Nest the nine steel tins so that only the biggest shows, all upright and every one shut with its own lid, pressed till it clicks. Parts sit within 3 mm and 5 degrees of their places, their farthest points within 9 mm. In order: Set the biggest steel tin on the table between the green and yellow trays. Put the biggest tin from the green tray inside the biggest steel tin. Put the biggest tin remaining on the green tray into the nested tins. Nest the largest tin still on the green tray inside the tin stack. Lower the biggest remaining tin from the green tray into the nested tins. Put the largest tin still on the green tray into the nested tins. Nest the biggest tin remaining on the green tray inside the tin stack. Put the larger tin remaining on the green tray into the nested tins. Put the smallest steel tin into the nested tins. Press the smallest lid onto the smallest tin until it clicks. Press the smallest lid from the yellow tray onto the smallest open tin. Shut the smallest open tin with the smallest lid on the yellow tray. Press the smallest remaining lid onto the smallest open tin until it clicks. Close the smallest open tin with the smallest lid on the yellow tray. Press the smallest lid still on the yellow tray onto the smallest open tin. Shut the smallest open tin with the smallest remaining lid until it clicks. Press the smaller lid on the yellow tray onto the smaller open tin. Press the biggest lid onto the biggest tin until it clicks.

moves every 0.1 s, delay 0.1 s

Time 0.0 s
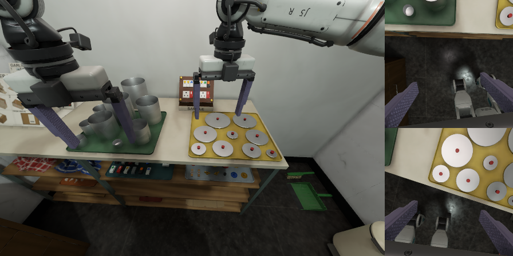C542 R519565337500600500599500512128e582508298 L442563306500600500599500512128e382507261 E493541

hold
B503500504
B510500514
B520500528
R498501502 B531501541
L498501501 B539502552
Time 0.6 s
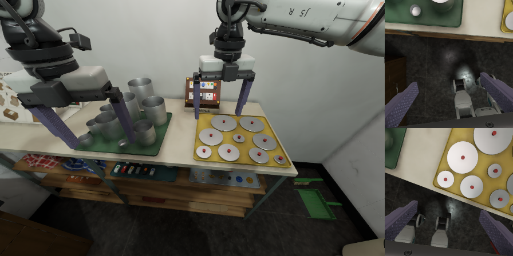C541 R518565337500600500599500512128e583508295 L442563306500600500599500512128e383507261 E493541

B546503562
B550503568
B553503572
B553504573
R499500500 B552504571
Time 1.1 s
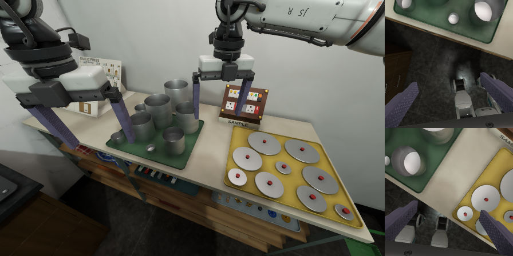C542 R518565337500600500599500512128e584508292 L441563305500600500599500512128e384507261 E493541

B548503566
B543502559
B536502550
B527502538
R501499499 B518501525
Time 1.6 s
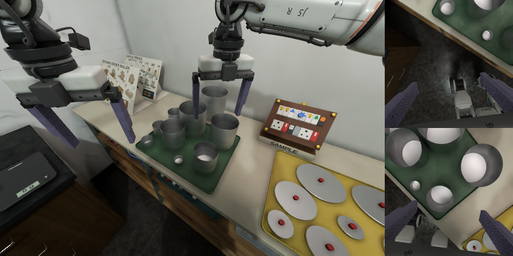C542 R518565337500600500599500512128e583508295 L441563305500600500599500512128e383507260 E493541

L501499499 B508500511
R503499498 B501500499
L502499499 B499500490
R500500500 B500500482
B500500474
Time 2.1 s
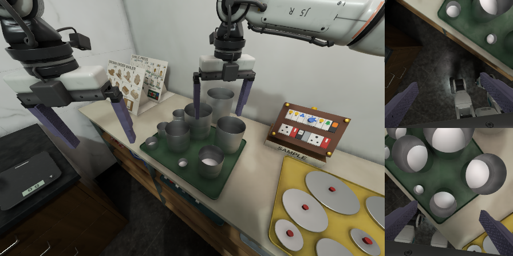C541 R519565337500600500599500512128e582508298 L442563306500600500599500512128e382507261 E493541

R501501501 L501501501 B500500466
L501500500 B500499460
B501500453
B501500446
R500500500 B500500440
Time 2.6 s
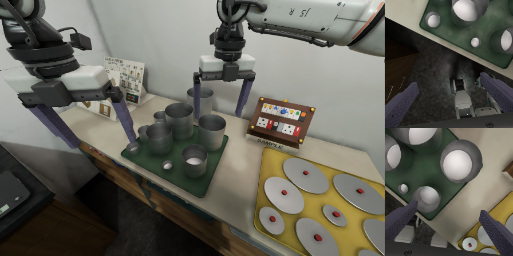C542 R519565337500600500599500512128e582508297 L442563306500600500599500512128e383507261 E493541

L501500500 B500500436
B500500431
R500500500 B500500427
B500500423
B500500421
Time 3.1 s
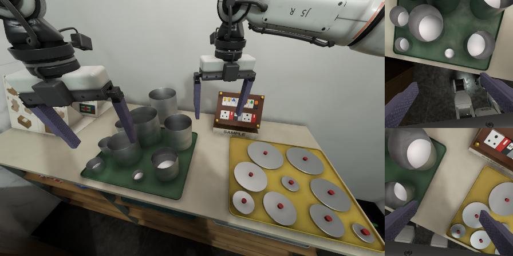C542 R519565337500600500599500512128e580508300 L442563306500600500599500512128e381507258 E493541

B499500420
B499500419
B500500418
B500500419
B500500421
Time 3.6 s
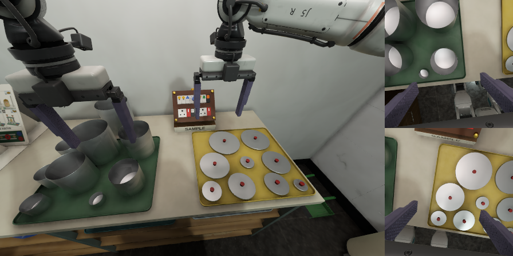C542 R519565337500600500599500512128e582508297 L442563306500600500599500512128e383507261 E493541

B500500424
B500500426
B500500430
B500500435
B500500440
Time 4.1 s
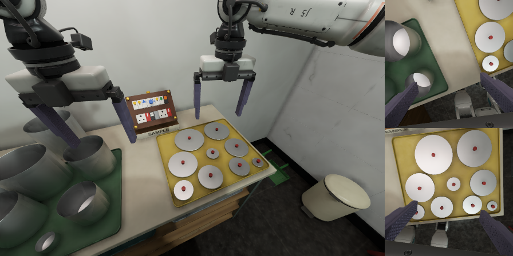C542 R519565337500600500599500512128e580508299 L442563306500600500599500512128e381507258 E493541

B500500445
B500500452
B500500459
B500500466
R499500500 L499500500 B500500473
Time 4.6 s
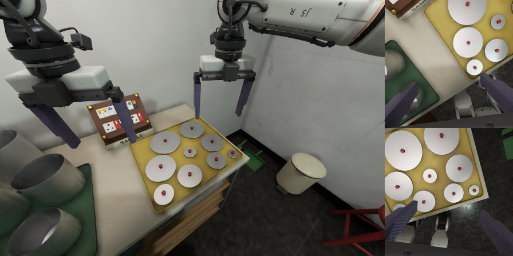C542 R519565337500600500599500512128e582508297 L442563306500600500599500512128e383507261 E493541

B500500481
R499500500 L499500499 B500500489
R499500500 L499500499
hold
hold
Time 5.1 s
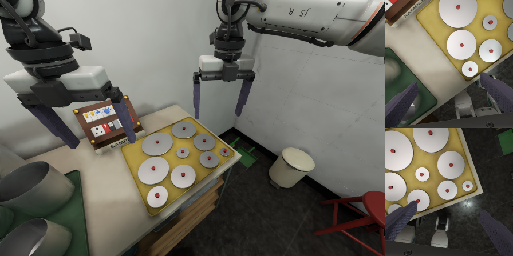C542 R519565337500600500599500512128e582508298 L442563305500600500599500512128e382507261 E493541

hold
hold
E511501
E537503
E570507
E602510
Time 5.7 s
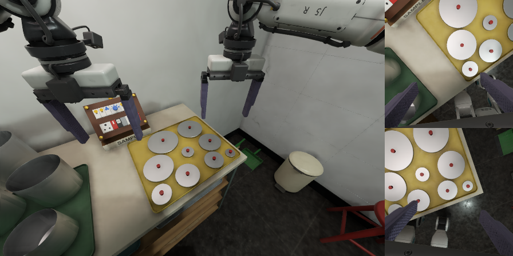C542 R532565333500600500600500499128e590508286 L452563312500600500600500499128e388507276 E500542

E622511
E628512
E617511
E591508
E555505
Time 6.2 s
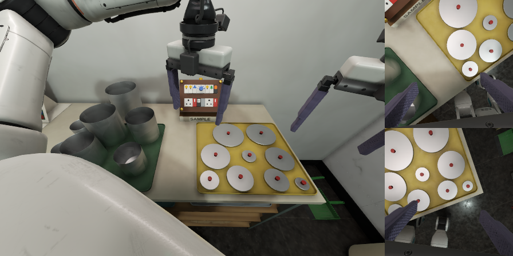C546 R587563293500600500580500440128e606507220 L510561323500600500580500440128e436506332 E537546

hold
hold
hold
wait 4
L500500499
L502501495498500499500
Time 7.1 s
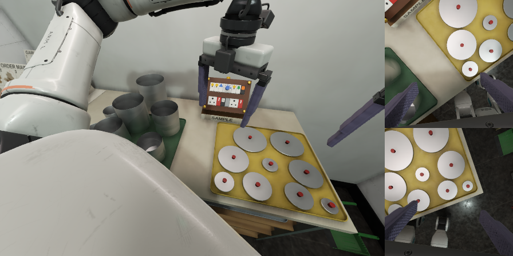C546 R593563284500600500574500433128e605506211 L519561322500600500574500433128e446506337 E542546

L504503490495500498500e499500500
L505504485493499498500e498498499
L506504480491499497500e498499499
L508504475489498496500e498500500
L510502471487497495500e497500500
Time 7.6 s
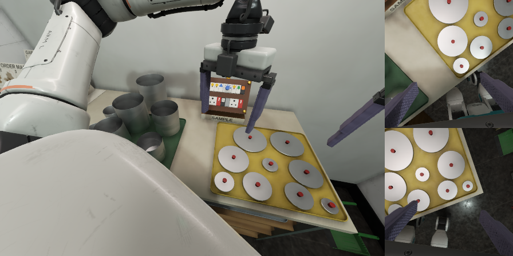C546 R593563284500600500574500433128e605506211 L521563314504599488575489434128e445505337 E542546

L512501467485496495500e497499499
L514499463482495495500e496500500
L516495460480493494500e495500500
L518491459478490494500e493500500
L521486460476488494500e494500499
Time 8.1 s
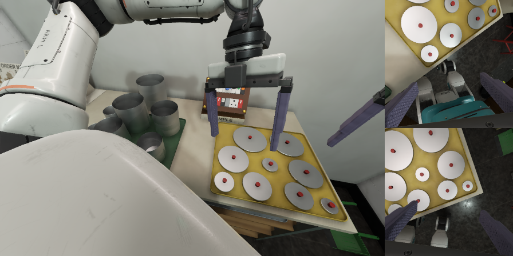C546 R593563284500600500574500433128e605506211 L528563296515591461578465448128e444505337 E542546

L524481464474485494500e494500499
L528477469473482495500e493499499
L531474477473479496500e493499499
L535472488472475497500e492502500
L538473500471472499500e492501500
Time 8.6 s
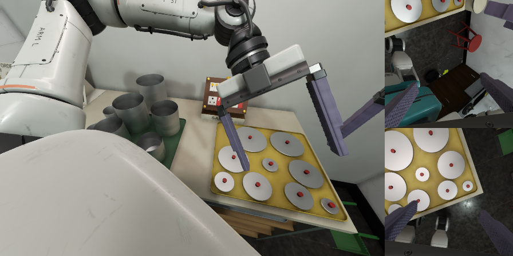C546 R593563284500600500574500433128e605506211 L544550277543558431582443503128e440504336 E542546

L539477514472469501500e493500499
L538484527473466502500e492501499
L535492540475465504500e492502499
L530503551478464505500e493502500
L523509559481463506500e494502500
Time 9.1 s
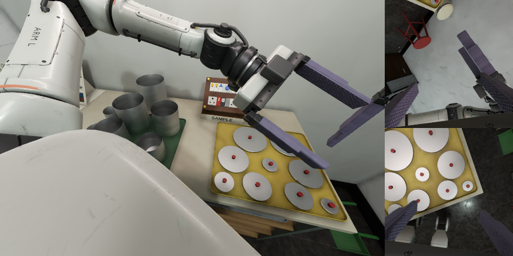C546 R593563284500600500574500433128e605506211 L562542287578530445563463569128e437504336 E542546

L516508567484462508500
L509500574483461508500
L501487579479459506500e490497496
L490476580475457503500e488497495
L478472575472457501500e487493493
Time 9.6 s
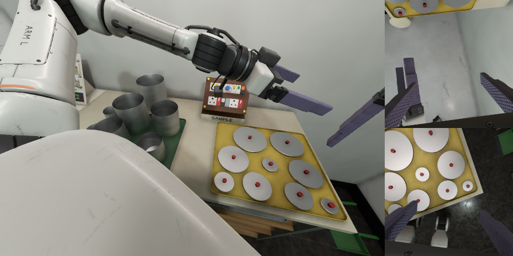C546 R593563284500600500574500433128e605506211 L569541330594533507491505599128e432503334 E542546

L468472566470458499500e487492492
L460477555469459498500e487494493
L453486545467460497500
L446497539465460496500
L441509535464459496500
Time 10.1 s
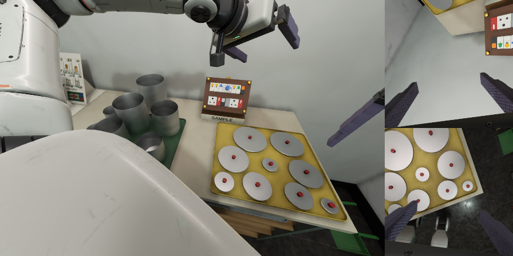C546 R593563284500600500574500433128e605506211 L551531359574548547433550555128e426501331 E542546

L438519530463457495500
L438526524464456495500e490511502
L439529518467458496500e491513503
L442529512470460498500e493513503
L446527505473461499500
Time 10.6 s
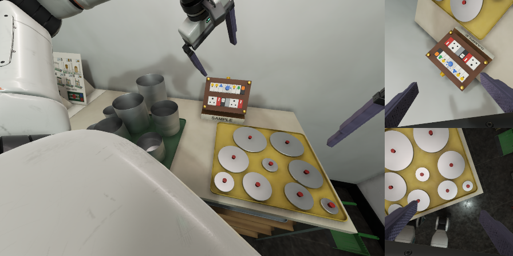C546 R593563284500600500574500433128e605507211 L518542373539578548433560456128e419506330 E542546

L450524500476464500500
L454521496478467501500
L459518492480470502500
L464514490483474503500e496510502
L468511489485477504500
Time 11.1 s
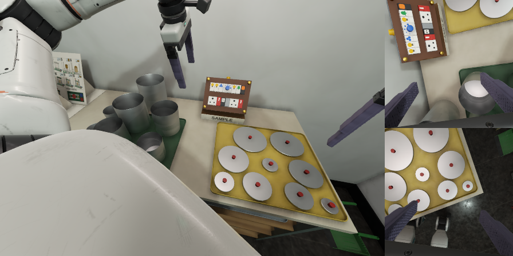C546 R593563284500600500574500433128e605506211 L491555372514596524482527405128e415511331 E542546

L473509490487480504500
L478507491490484504500
L482505492492488503500
L486503493493490503500
L491502495495493502500
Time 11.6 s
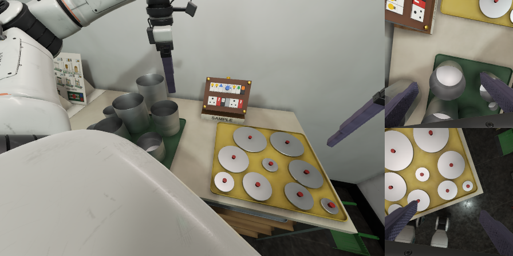C546 R593563284500600500574500433128e605506211 L476560367502600503517503402128e412516331 E542546

L496501497498497501500
hold
hold
L500500501500500500500
hold
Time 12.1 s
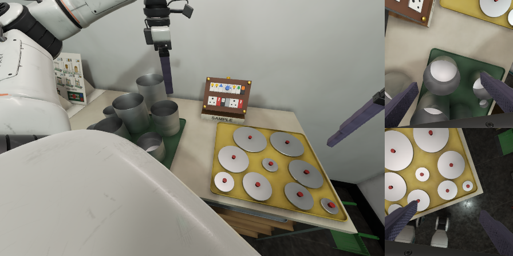C546 R593563284500600500574500433128e605506211 L474560366500600500522500402128e412516331 E542546

R500500499500500500460 L499500501500500500460
R499500493500500500460 L494503507500500500460
R498500485500500500460 L487506516500500500460
R496500474 L478510526
R495500465500500500460 L471513535
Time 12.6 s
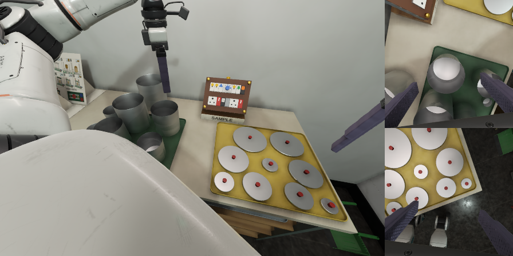C546 R592563277500600500574500433102e607507204 L469563373500600500522499402128e411518331 E542546

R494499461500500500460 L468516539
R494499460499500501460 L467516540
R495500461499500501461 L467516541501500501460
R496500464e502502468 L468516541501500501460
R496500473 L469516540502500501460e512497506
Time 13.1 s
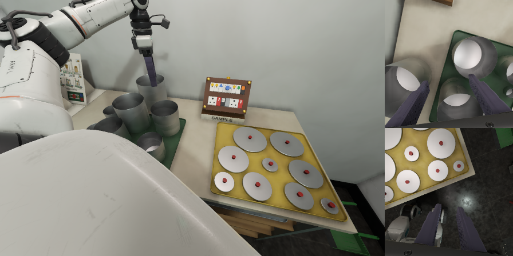C546 R589563256500600501574500433032e610508185 L451571394500600499522499402061e413521333 E542546

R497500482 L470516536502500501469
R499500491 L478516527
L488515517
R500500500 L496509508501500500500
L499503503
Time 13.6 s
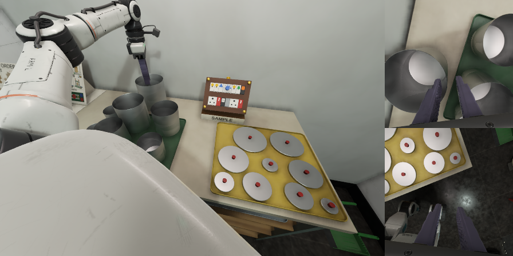C546 R588563251500600500574500433032e610509180 L441579406500600499522499402030e418522336 E542546

hold
hold
L492500502
L482501504
L477503505
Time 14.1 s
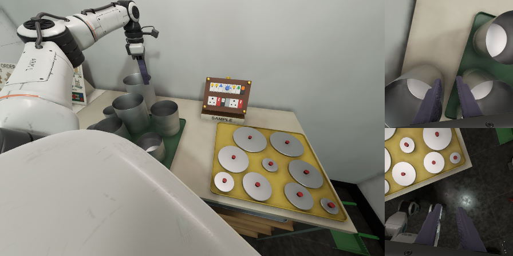C546 R588563252500600500574500433032e610509181 L437580408500600500522500402030e418522336 E542546

L479506505
L486513503
L494521501
L499524500
L500524501500500500470
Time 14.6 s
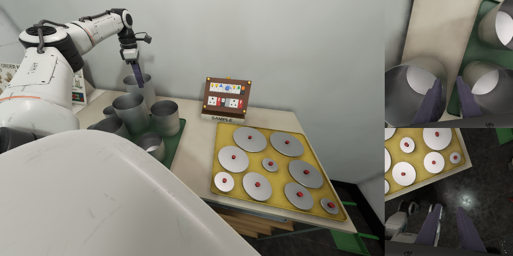C546 R588563252500600501574500433032e610509182 L431585410500600501522501402030e416525337 E542546

L499527501
L497529502
hold
hold
R498500505 L500505505500500499505
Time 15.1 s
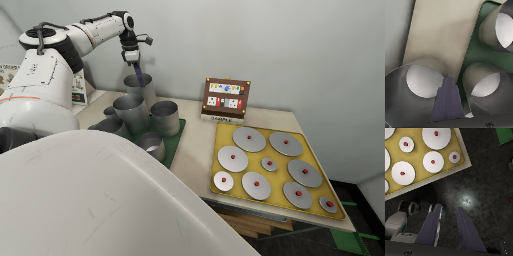C546 R588564252500600501574501433032e610509182 L432585410500600502522502402000e416526337 E542546

hold
hold
hold
hold
L499505501
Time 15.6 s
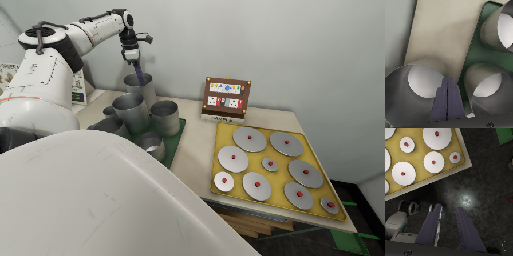C546 R588564252500600500574500433032e610509181 L432585410500600503522503402000e416525336 E542546

R500500501 L499504501
L500503500
L500502500
L500501500
L499501501
L497501504499500500500
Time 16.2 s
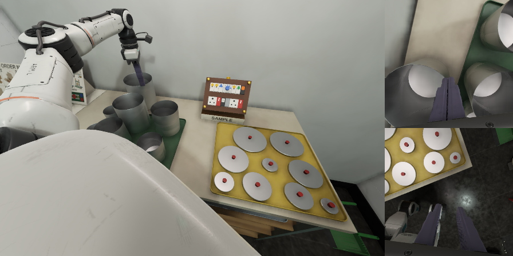C546 R588563252500600500574500433032e610509181 L432585410501600503522502402000e416525336 E542546

L495501506498500500500
L495501506498500501500
L496501504498500501540
L498500503
L499498501
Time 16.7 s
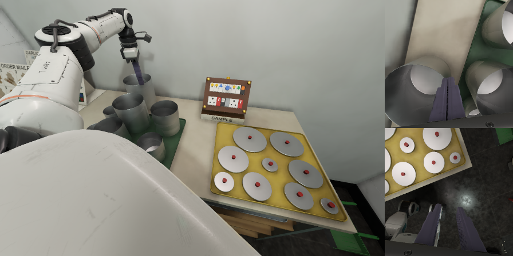C546 R588564252500600500574500433032e610509181 L430585413500600500522500402000e423525339 E542546

L500495500
L498494499
L492495496
L486498494
L484500493
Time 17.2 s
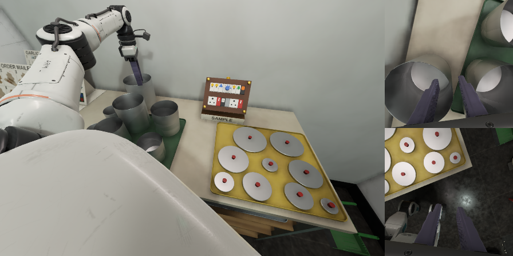C546 R588564252500600500574500433032e610509181 L427582412500600500522500402040e420524337 E542546

L488500494
L495500497
hold
hold
hold
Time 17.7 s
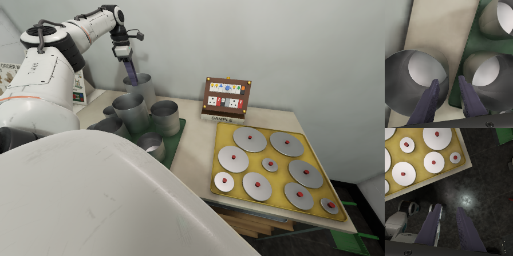C546 R588564252500600500574500433032e610509181 L423582410500600500522500402040e417525336 E542546

L500509500
L500517501
L500521501
L500520500501500499460
L500514500
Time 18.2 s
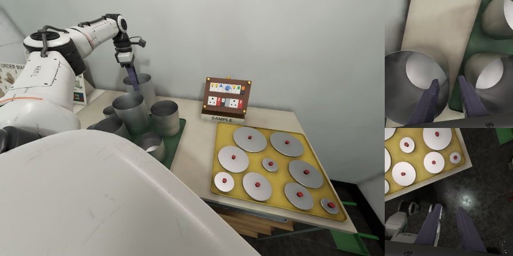C546 R588564251500600500574500433032e610509181 L423591410500600500522500402040e415528336 E542546

L500506500500500500500
hold
hold
hold
hold
hold
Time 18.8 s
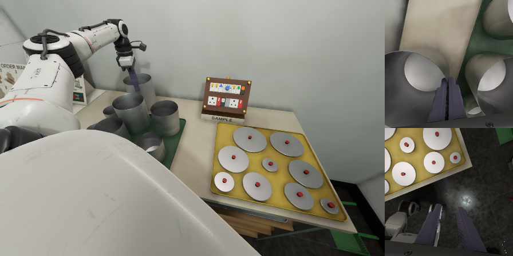C546 R588564252500600500574500433032e610509181 L423592410500600500522500402002e415529336 E542546

L501491500
L502480499e502490499
L505466499e503485498
L506455498e506483499
L509451496e507482499
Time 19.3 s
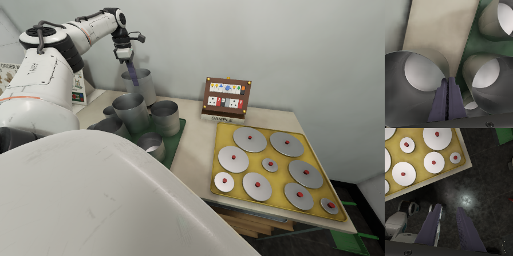C546 R588564252500600500574500433032e610509181 L425579409500600499522499402002e417523336 E542546

L512452494e507481497
L513452493
L513453492
L514455491
L515459489
